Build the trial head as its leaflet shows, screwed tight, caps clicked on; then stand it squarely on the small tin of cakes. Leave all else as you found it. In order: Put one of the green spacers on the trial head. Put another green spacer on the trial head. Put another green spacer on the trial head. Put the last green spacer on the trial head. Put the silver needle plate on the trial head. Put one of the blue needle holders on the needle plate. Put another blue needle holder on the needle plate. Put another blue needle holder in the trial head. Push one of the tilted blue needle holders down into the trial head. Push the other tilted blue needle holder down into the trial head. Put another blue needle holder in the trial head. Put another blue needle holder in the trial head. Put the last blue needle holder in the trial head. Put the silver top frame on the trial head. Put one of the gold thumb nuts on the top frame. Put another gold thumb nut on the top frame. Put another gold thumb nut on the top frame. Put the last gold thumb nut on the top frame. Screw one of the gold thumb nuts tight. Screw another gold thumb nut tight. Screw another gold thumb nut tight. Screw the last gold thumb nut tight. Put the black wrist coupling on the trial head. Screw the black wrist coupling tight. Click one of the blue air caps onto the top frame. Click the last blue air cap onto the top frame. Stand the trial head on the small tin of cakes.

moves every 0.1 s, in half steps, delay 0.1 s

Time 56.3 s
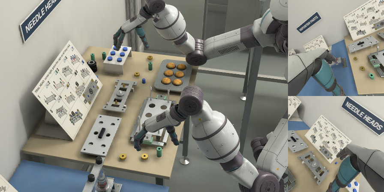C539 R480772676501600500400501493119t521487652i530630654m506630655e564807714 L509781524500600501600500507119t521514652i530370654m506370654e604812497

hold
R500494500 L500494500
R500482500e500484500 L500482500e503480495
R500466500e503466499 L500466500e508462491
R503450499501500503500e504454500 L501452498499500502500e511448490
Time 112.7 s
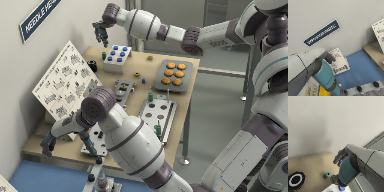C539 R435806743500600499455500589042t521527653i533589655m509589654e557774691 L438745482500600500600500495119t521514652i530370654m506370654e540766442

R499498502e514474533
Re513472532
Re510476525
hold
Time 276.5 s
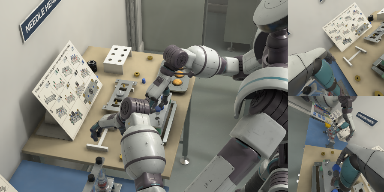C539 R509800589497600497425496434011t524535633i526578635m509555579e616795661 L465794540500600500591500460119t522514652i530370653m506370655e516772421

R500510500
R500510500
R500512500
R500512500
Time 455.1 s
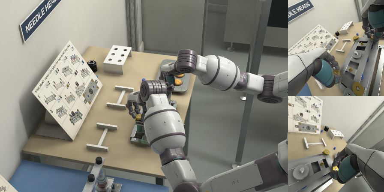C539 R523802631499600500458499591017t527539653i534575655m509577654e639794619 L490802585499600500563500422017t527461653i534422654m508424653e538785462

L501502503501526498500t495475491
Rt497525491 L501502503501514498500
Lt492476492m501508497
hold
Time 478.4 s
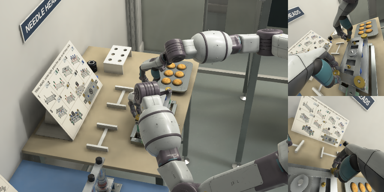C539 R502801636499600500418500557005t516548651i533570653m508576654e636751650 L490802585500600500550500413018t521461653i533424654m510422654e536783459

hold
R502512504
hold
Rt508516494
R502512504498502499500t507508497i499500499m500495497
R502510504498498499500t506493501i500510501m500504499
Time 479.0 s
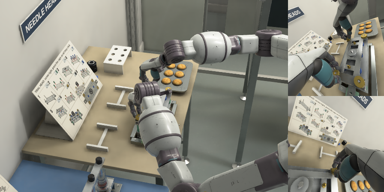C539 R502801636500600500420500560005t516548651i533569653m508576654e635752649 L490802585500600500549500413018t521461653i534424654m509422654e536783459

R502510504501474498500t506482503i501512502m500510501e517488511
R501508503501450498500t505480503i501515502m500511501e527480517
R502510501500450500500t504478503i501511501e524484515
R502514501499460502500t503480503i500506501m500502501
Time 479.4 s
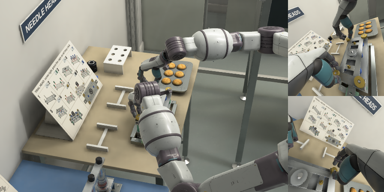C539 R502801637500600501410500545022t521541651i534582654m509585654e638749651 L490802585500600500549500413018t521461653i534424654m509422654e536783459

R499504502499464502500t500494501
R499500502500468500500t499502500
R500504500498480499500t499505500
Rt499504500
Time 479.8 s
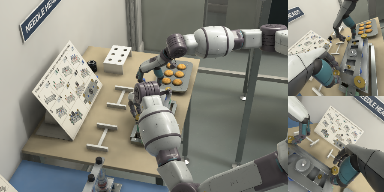C539 R502802637500600501401500517042t522526654i534588655m509587655e641747653 L490802585500600500549500413018t521461653i534424654m509422654e536783459

R500506500
hold
R500504500500500500500
hold
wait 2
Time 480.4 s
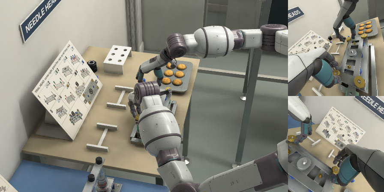C539 R503803637500600500401500516039t521528654i534588655m509587655e641747653 L490802585500600500549500413018t521461653i534424654m509422654e536783459

hold
hold
R500504500
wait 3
Rt500504500i500494500m500496500
Rt500508500i500491500m500492500
Rt500511499i500489499m500490499
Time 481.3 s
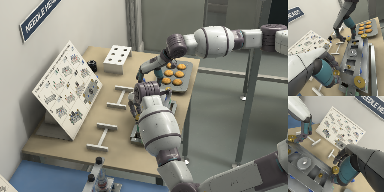C539 R503803637500600500401500516037t521529654i534587655m509586655e641747653 L490802585500600500549500413018t521461653i534424654m509422654e536783459

Rt500511499
Rt500499500i500493500m500495500
Rt500503499i500497499m500499499
Rt501511497i499495498m500496498
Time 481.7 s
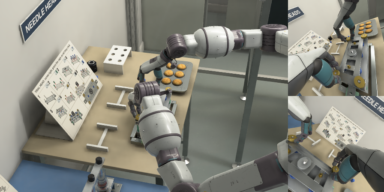C539 R503803637500600500401500516022t521536654i534578655m509578655e641747653 L490802585500600500549500413018t521461653i534424654m509422654e536783459

Rt502519495i498493497m500493497
Rt502519494i498492497m500493497
Rt501519494i498490497m500492497
hold
Rt501518495
Ri499490497
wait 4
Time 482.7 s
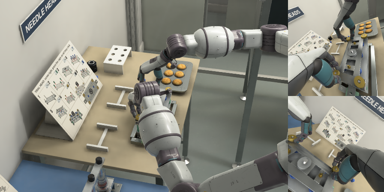C539 R503803637500600500401500516019t522537653i534576654m509577654e641748653 L490802585500600500549500413018t521461653i534424654m509422654e536783459

R497498501
Lm499512495
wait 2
R500498500500510500500t502524492i498488496m499489496
R500498500500520500500t502525492
R500498500500532500500t503526492i497487496m499488495
R500498500500540500500
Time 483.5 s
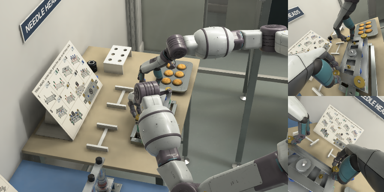C539 R503803637500600500403500523018t521537653i535576654m509577654e641748652 L490802585500600500549500413018t521461653i534424654m508422654e536783459

R499498502500536500500
R499498502500526500500
R499498502502516501500t508526491i498489496
hold
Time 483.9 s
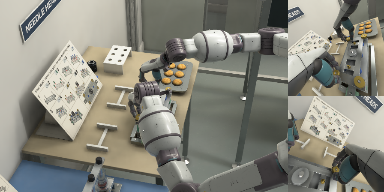C539 R502803637500600499411500546018t517538653i534574654m509577654e639751651 L490802585500600500549500413018t521461653i534424654m508422654e536783459

R501498503501502498500t511526491m499487494
hold
hold
R501498503500510500500e496494500
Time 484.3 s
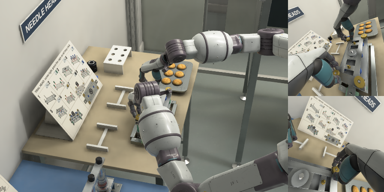C539 R502803637500600500412500548018t517538653i534574654m509578654e638751650 L490802585500600500549500413018t521461653i534424654m508422654e536783459

R501498503500520500500t512527491i497489496m499486494
R501498503500524500500
R500498500500522500500t513527491
R500498500501516498500i497488496
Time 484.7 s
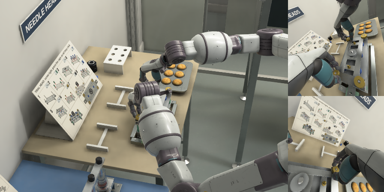C539 R503803637500600500418500557017t517538652i534575654m508577654e637751650 L490802585500600500549500413018t521461653i534424654m508422654e536783459

hold
hold
R499498502500506500500
R499498502500510500500t514527491i497487495
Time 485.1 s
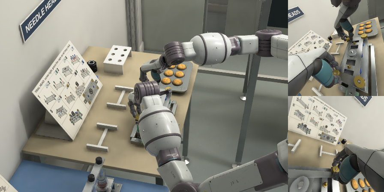C539 R503803637500600500422500562017t517538652i535575654m508577654e636752649 L490802585500600500549500413018t521461653i534424654m508422654e536783459

R499498502500514500500
R499498502500514500500
hold
Rt516527491i496487495
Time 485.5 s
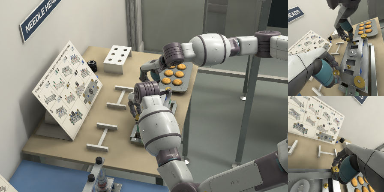C539 R503803637500600500426500567017t517538653i535574654m508576654e634753648 L490802585500600500549500413018t521461653i534424654m508422654e536783459

hold
hold
Rt508514497i498493498m500494498 Lt501487497i499506498m500506498
Rt499500500i501499500m500501500 Lt500499500i500501500m500501500
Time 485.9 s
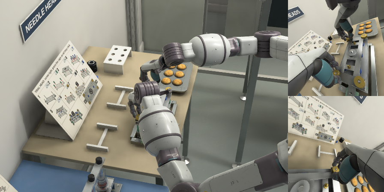C539 R503803637500600500427500568017t518538653i534575654m508576654e634753648 L490802585500600500549500413018t521461653i534424654m508422654e536783459

Rt499500500i501500500 Lt500501500i500499500m500499500
R500500500t500500499i500501500m500501500
Rm500501500 Lt500500499i500499500m500499500
Rt501500500i499501500m500501500 Li500499500m500498500
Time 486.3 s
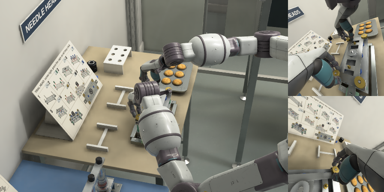C539 R503803637500600500428500569021t517535653i535577655m508578654e634753648 L490802585500600500549500413022t521464654i534423654m508421654e536783459

Rt501496500i500505500m500505500 Lt500504500i500495500m500494500
Rt503492500i500511499m500510499 Lt500508500i499490500m500491500
Rt504492500i499511499m501508500 Lt500508500i499491500m500494500
Rt503496500i499506500 Lt500504500i500495500
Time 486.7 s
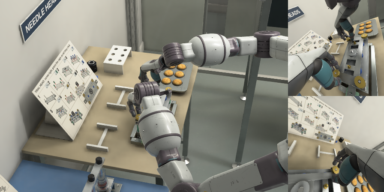C539 R502803637500600500428500569034t519530653i535584654m508585654e634753648 L490802585500600500550500413035t521470653i534415654m508414654e536783459

Rt502500501 Lm501500500
Lt500499500
R500498500i500499500
R500496500 L500496500
R500494500 L500494500
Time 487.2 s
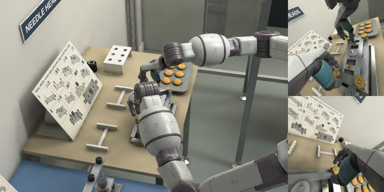C539 R503803637500600500428500569039t521528654i534588654m509587654e634753648 L490802585500600500549500413039t521472653i534413654m509413654e536783459

R500494500 L500492500
R500486500 L500486500
R500474500 L500474500
R500458500 L500460500
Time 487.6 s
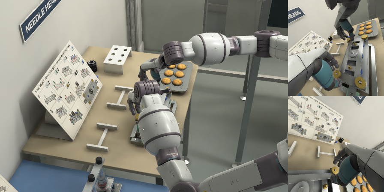C539 R502800637500600500428500569038t521529654i534587654m509587654e634752648 L490799585500600500549500413038t521471653i534413654m509413654e536782459

R501450498e495476508 L502450501
R500450500e492474509 L502450501
R502460501 L500458500
R500476500 L500476500
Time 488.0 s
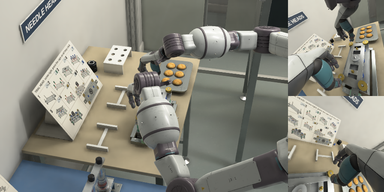C539 R502790637500600500428499569038t521529654i534587654m509587654e633748650 L490789585500600500550500413038t521471653i534413654m509413654e533779461

R498488499 L499488502
hold
hold
hold
hold
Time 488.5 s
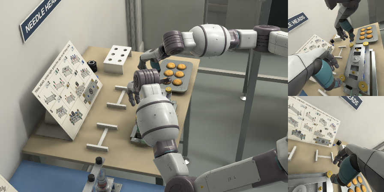C539 R502788637500600500428500569038t521529654i534587654m509587654e633747650 L490787585500600500549500413038t521471653i534413654m509413654e532778462

hold
R502500501
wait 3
B502498501
B508494504
R499500502 B518488507
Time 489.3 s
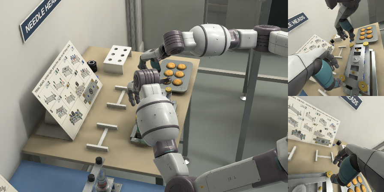C539 R503788637500600500428500569038t521529654i534587654m509587654e632747651 L490787585500600500550500413038t521471653i534413654m509413654e532778462

B527481511
B535475514
B541471517
B545469519
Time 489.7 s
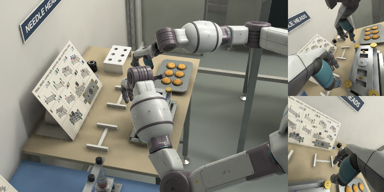C539 R492787643500600501426499567038t521529654i534587654m509587654e621747661 L481787591500600500552500415038t521471653i534413654m509413654e527778469

B547467520
B548467520
B546468519
B542471517
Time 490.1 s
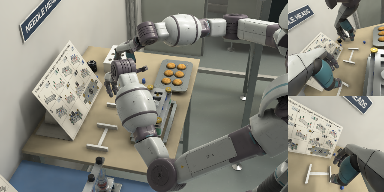C539 R473788654500600500422500563038t521529654i534587654m509587654e599747680 L465787601500600500557500418038t521471653i534413654m509413654e516778483

B537474515
B530479513
R503494495500500500500 B521485509
B512492505
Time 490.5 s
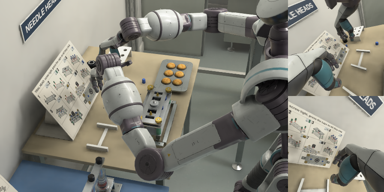C539 R452788664500600500419500558038t521529654i534587654m509587654e580747695 L447787611501600500561500421038t521471653i534413654m509413654e506777494

hold
hold
hold
hold
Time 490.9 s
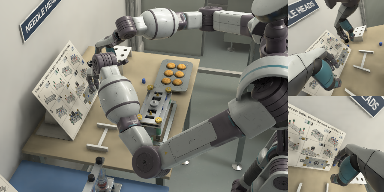C539 R449788665500600500418500558038t521529654i534587654m509587654e576747697 L445787612500600500562500421038t521471653i534413654m509413654e504778496

hold
hold
hold
hold
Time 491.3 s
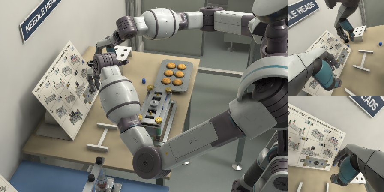C539 R450788665500600500418500558038t521529654i534587654m509587654e576747697 L445787612500600500562500421038t521471653i534413654m509413654e504778496

hold
hold
R490506520t500498499i500502500m500503500
R477510540t500494499i500506500m500506500
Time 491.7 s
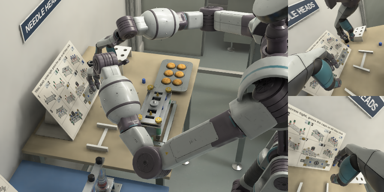C539 R450787665500600500418500558038t521529654i534587654m509587654e576747697 L445787612500600500562500421038t521471653i534413654m509413654e504778496

R465514558t500491500i500509500m500509500
R459518571500498500500t500489500i500511500m500510500
R455520581t500490500i500509500m500509500
R450520584
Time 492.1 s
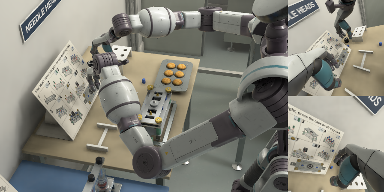C539 R443791676501600500418501557056t521520653i534596654m509596654e574746696 L445787612500600500562500421038t521471653i534413654m509413654e504778496

R450522584e474492488
R450524584501498503500e471490486
R450524584
R451522583
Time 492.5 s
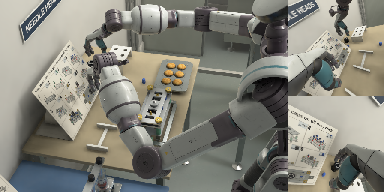C539 R432795695501600499418501557068t521514653i534602654m509602654e568745693 L445787612500600500562500421038t521471653i534413654m509413654e504778496

R455522581
R458520573502498501500
R466516557
R477512540
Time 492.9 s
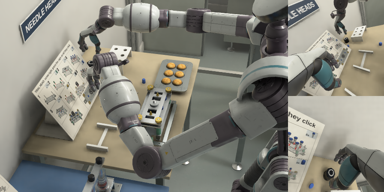C539 R422799712501600499417502556068t521514653i534602654m509602654e558743686 L445787612500600500562500421038t521471653i534413654m509413654e504778496

R489504521
hold
hold
R500502500
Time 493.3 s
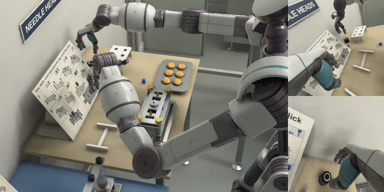C539 R419801718501600499417501556068t521514653i534602654m509602654e554741683 L445787612500600500562500421038t521471653i534413654m509413654e504778496

hold
hold
hold
hold
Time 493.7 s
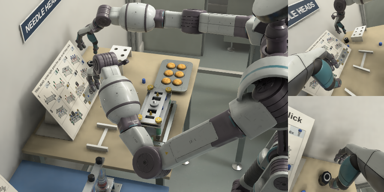C539 R419801718500600500417500556068t521514653i534602654m509602654e554742683 L445787612500600500562500421038t521471653i534413654m509413654e504778496

R501518498500502500500
R501540498500504500500
R503562495500506500500
R505570496500508500500
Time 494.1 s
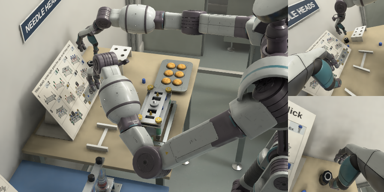C539 R419805717500600500418500557068t521514653i534602654m509602654e554743682 L445787612500600500562500421038t521471653i534413654m509413654e504777496

R504572498502508501500e499524487
R505568496502506501500t500504500i500498500m500499500e497520486 L500498500
R504550498500506500500t500507500i500495500m500495500
R504532498t500510500i500491500m500492500
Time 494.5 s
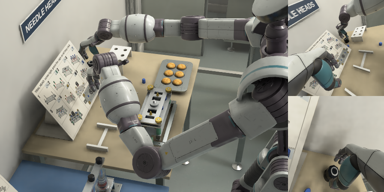C539 R420820717500600500421500561067t521514653i534601654m509602654e553749679 L445787612500600500562500421038t521471653i534413654m509413654e504778496

R503520499500502500500t500511500i500490500m500490500
Rt500510500i500489500m500489500
Rt500497500i500489500m500489500
R500500500t501501500i499499500m500500499
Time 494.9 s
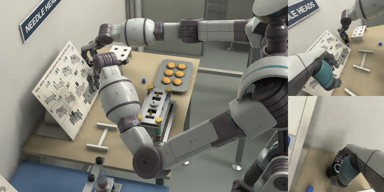C539 R421825716500600500422500563048t521524653i534591655m509592655e552751677 L445787612500600500562500421038t521471653i534413654m509413654e504777496

Rt501510498i499499499m500500498
Rt502520497i499499499m500499498
Ri499495499m500495499
Rt501516497i499491498m500492498
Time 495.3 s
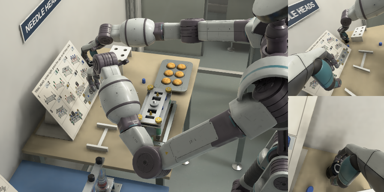C539 R421825716500600500422500563047t521524653i534591655m509592654e552751677 L445787612500600500562500421038t521471653i534413654m509413654e504777496

R499496502i499490498m500491498
R500476500
R501450498
R507426493502496501500
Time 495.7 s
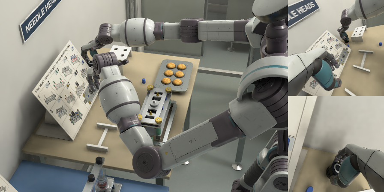C539 R421823716500600500422500563046t522525653i534591654m509591654e553750678 L445787612500600500562500421038t521471653i534413654m509413654e504778496

R517420480500490500500
R536430459500480500500
R549442439500472500500e572492561
R559454426498466499500e576492559
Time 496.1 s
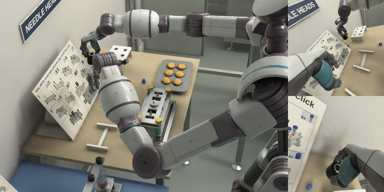C539 R424808712499600501417499556046t522525653i534591654m509591654e561747687 L445787612500600500562500421038t521471653i534413654m509413654e504777496

R562454423498462499500e570490550
R563454421498462499500e566490542
R563456421497464498500e560488536
R563460421497464498500e553486532
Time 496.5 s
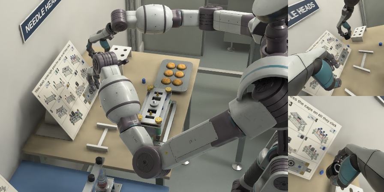C539 R437798695499600502406498533046t522525653i534591654m509591654e577746698 L445787612500600500562500421038t521471653i534413654m509413654e504777496

R563458421497462498500
R563456421498462496500
R563458421498462496500
R563462421498462499500
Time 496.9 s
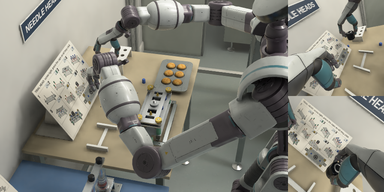C539 R451789678499600501400499506046t522525653i534591654m509591654e588742704 L445787612500600500562500421038t521471653i534413654m509413654e504777496

R564468420498462499500
R564476420497464498500e529486514
R561486420497462498500e526488512
R561498420498462499500e522496507
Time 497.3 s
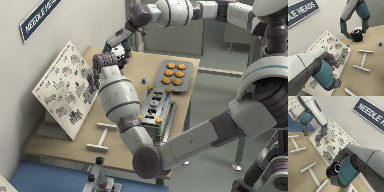C539 R465782661499600501402499479046t522525653i534591654m509591654e596740708 L445787612500600500562500421038t521471653i534413654m509413654e504778496

R562506419499462497500e518502505
R562508419499462497500e515502503
R563510417498462499500e512504503
R565510418498462499500
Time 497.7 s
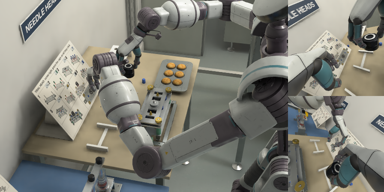C539 R479783644499600501412500452046t522525653i534591654m509591654e601739710 L445787612500600500562500421038t521471653i534413654m509413654e504777496

R564512420498462496500
R561506420499462497500
R562508419498462499500
R561510420498464499500
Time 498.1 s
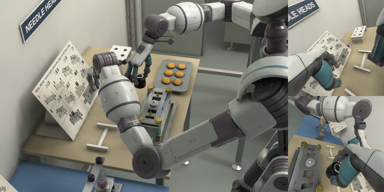C539 R492785627499600501429500430046t522525653i534591654m509591654e602741710 L445786612500600500562500421038t521471653i534413654m509413654e504777496

R557508427499466497500
R544504443499474497500t500516498
R530504460498482499500
R516504479498490499500
